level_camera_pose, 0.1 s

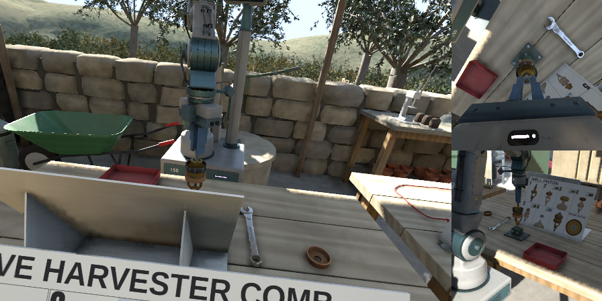R -48 238 560, 0 100 -1, 70 0 -71, 16. Base. Camera 442, 4 39 92, 99 -10 0
R488560390500600499570500429016 B500500500

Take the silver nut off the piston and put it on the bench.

R489556394500600499551500414000
